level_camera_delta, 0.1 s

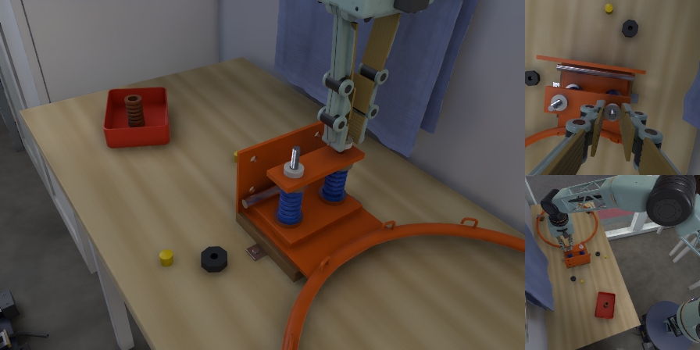R 127 301 493, 0 100 0, 80 0 60, 23. Camera 465, 3 62 78, 100 -5 0

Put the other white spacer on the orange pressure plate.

R500513500500500499494
